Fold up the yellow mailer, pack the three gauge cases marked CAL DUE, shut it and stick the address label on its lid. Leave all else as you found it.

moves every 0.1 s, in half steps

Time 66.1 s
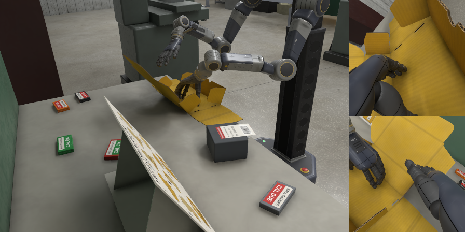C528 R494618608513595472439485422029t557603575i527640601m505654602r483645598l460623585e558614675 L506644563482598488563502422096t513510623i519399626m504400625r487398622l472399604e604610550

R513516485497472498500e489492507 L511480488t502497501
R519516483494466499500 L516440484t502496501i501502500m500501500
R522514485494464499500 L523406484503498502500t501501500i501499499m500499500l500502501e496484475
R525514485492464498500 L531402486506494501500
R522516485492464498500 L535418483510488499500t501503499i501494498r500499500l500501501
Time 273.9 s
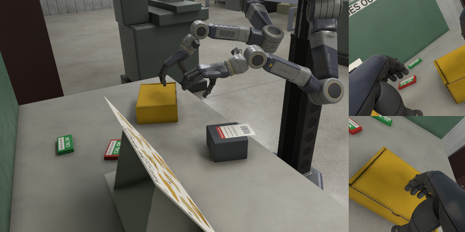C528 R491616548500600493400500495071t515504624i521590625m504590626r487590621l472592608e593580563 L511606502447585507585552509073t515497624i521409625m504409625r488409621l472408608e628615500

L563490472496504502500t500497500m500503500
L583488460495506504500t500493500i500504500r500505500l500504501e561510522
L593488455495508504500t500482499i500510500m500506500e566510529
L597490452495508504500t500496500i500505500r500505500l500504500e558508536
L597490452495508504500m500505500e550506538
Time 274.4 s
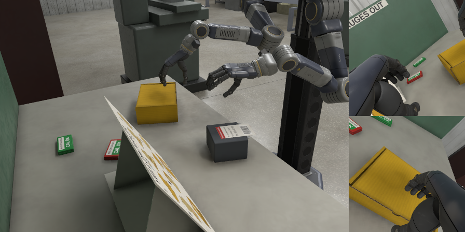C528 R491616548500600493400500495071t515504624i521590625m504590626r487590621l472592608e593580563 L533604491444582506583556502051t515483624i521418625m504415625r488415621l472413609e644618509

R501500503 L596492449495508504500t500498500i500503500r500504500l500504500e531508543
L595494448496508502500t499500500i500502500m500503500e503512546
L596498447496508502500t500496500i500503500m500501500r500504500l500504500e488514537
L593502447496508502500t501487498i500508499m500505499e485510519
L584508447496508502500t500498500i500501500m500501500l500502500e486504504
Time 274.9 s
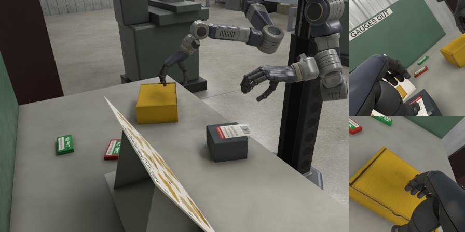C528 R491616548500600493400500495071t515504624i521590625m504590626r487590621l472592608e593580563 L558602476440580507580560495046t515481624i521422625m504419625r488420621l472419609e645621520

L559516453496508502500t500494499i500504500m500503500e487500495
L533522466498506503500t499507501i500498501e491500492
L513518482e494500494
L500510496e498500496
hold
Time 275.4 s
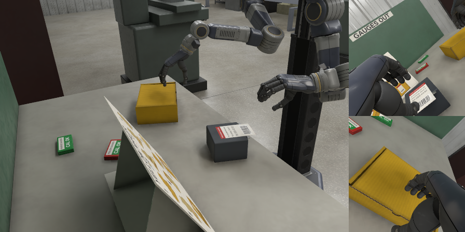C528 R491616548500600493400500495071t515504624i521590625m504590626r487590621l472592608e593580563 L567607468439579508578562491046t515483625i521423626m504422625r488421621l472419609e643621520

hold
hold
hold
L497518501499500509500r500501500l500501500
L495540497501502519500t500499500i500501500r500502500l500502500
L493560496505502528500m500502501
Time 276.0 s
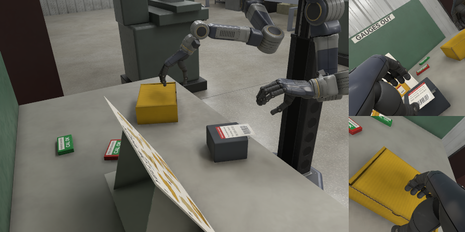C528 R491616548500600493400500495071t515504624i521590625m504590626r487590621l472592608e593580563 L566611468434574508574567490046t515484625i521423626m504422625r488422621l472420609e641622523

L490570494506502534500t500497500i500503500m500504501r500503500l500503500
L481568493505502531500t501496499i500504499m500501500
L473556494504500525500t500497500i500504500m500504500r500502500l500504500
L466538494501500519500t500497499i500503499m500502499r500503500
L463522497499500513500t500494499i500504499m500503499r500505500l500504500
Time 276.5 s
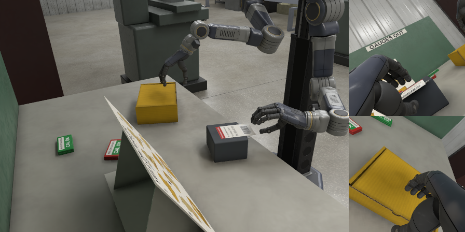C528 R491616548500600493400500495071t515504624i521590625m504590626r487590621l472592608e593580563 L560626466418555512555583493038t515480624i521427626m504426626r488425621l472424609e638623526

L463510497500500507500t500501500i500501500m500501500
L466504499501500505500t500498500i500502500m500501500
L480500502t500500501i500500501m500502501
L495498501t500497500i500501500m500501500
Lt500499500m500502500
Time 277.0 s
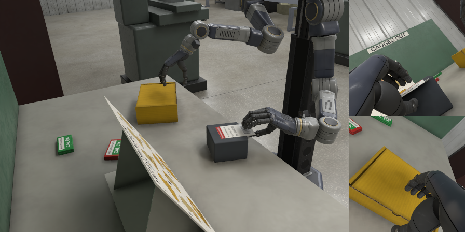C528 R491616548500600493400500495071t515504624i521590625m504590626r487590621l472592608e593580563 L552628465414550512550587493032t515476624i520430625m504429625r488430621l472428609e638623523

Lt500496499i500503499r500506500l500506500
Lt500498500i501503500m500503500r500502500l500504500
Lt500497500i501504500m500505500r500504500l500505500
Lt500498501m500505500r500504500l500505500
Lt500497500i500504500m500505500
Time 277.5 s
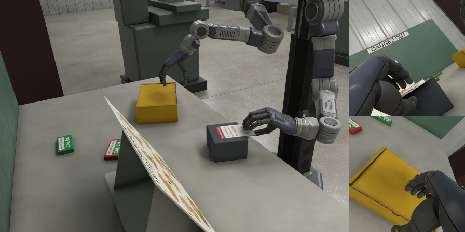C528 R491616548500600493400500495071t515504624i521590625m504590626r487590621l472592608e593580563 L552628465414550512550586493023t515473624i521435625m504435625r488436621l472435609e638623523

Lt500497500i500504500m500505500r500504500l501505500
Lt500496500m500505500r500504500l501505500
Li500504500m500505500r500504500l500505500
Lt500496500i500504500m500505500r500504500l500505500
Lt500496500i500504500m500505500r500504500l500505500
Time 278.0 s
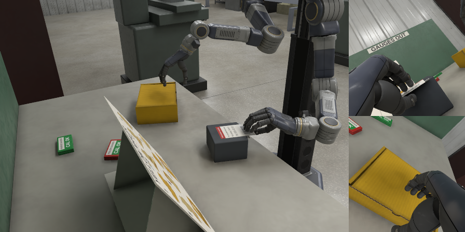C528 R491616548500600493400500495071t515504624i521590625m504590626r487590621l472592608e593580563 L552628465414550512550586493011t515467624i521441625m504442625r488442621l472442609e638623523

Lt500496500i500504500m500505500r500504500l500505500
Lt500496500i500504500m500505500r500504500l500504500
Lt499496500i500504500m500505500r500504500
Lt499496500i500505500m500500499r500504500
Lt499500500i500505500
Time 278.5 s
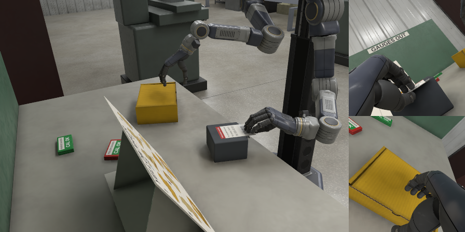C528 R491616548500600493400500495071t515504624i521590625m504590626r487590621l472592608e593580563 L552628465414550512550587493002t515463625i522446626m504446626r488448621l472447609e638623523

Lt501496498i499501499m500504498r500505500l500503500
Lt501491497i499503498m500505499
Lt501487496i499504498m500505499r500501499
Li500504498r500502499
Lt501491497i500505498m500505498
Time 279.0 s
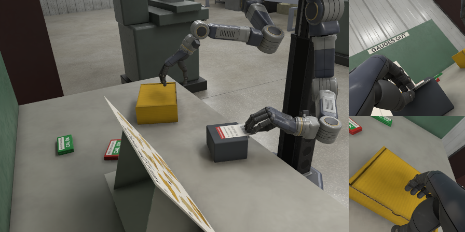C528 R491616548500600493400500495071t515504624i521590625m504590626r487590621l472592608e593580563 L552628465414550512549587493000t515460624i521446625m504446626r487449622l472450609e638623523

hold
hold
L496492502r501503498
L494480503
L492472502
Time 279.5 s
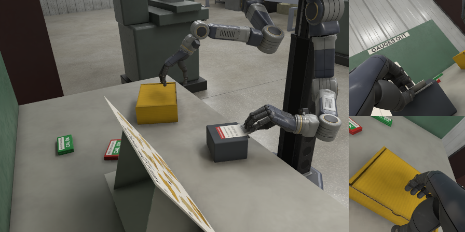C528 R491616548500600493400500495071t515504624i521590625m504590626r487590621l472592608e593580563 L551626465414550512550587493000t515460623i521447625m504448625r488451621l472450609e638623523

L492468502i499505498m501504498r500501500
L494464503
L494462503
L492460502
L495458501
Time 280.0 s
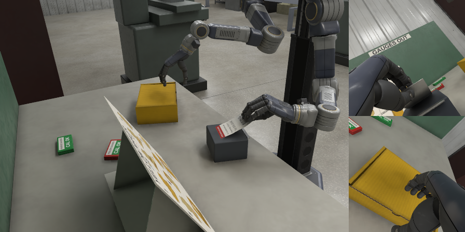C528 R491616548500600493400500495071t515504624i521590625m504590626r487590621l472592608e593580563 L549615465414550512550586493000t515459623i521447625m505449625r488451621l472450609e638622521

L499456502
L506452501
L517446503
L525442505
L533438507e513498494
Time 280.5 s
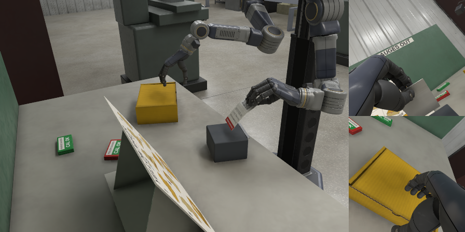C528 R491616548500600493400500495071t515504624i521590625m504590626r487590621l472592608e593580563 L552601465414550512550586493000t515459623i521447625m505449625r488451621l472450609e638622520

L537438508
L529452505
L518470506
L510484503
L503494502
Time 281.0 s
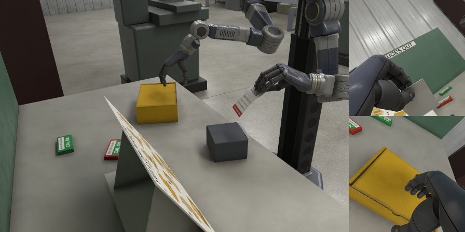C528 R491616548500600493400500495071t515504624i521590625m504590626r487590621l472592608e593580563 L558592466414550512550586493000t515459623i521447625m505449625r488451621l472450609e641622518

hold
Lt500494498m500504498
R500498504500498500500r500499500l500498501 L499498506
R489498515500488500500t500506500i500497500m500498500 L488498516
R476496525500478500500t500503500m500497500r500496500l500497501 L472498532
R468496532502470501500t500506500i500497500m500498500l500497500 L453500554
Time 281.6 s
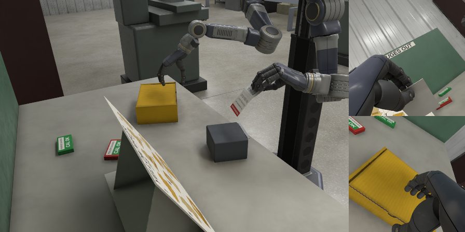C528 R489615550501600494401500486066t515507624i521588625m504588626r487588621l472590609e589580563 L555592469414550512550586493000t515459623i521447625m504449625r488451621l472450609e640622520

R466496536502464501500t501516499i500491500m500495499r500495500l500495500 L438500571
R465496537502464501500t500501500i500499500m500499500l500497500e442492501 L432500578500502500500
R466494536502464501500t500510499i500493500m500495500r500496500l500496500e438490503 L428500581
R467494534501464503500t499497500i500498500e438494508 L428502581499502502500
R464494535501462503500t500504500m500499500r500496500l500496500e433494512 L428502581499502502500
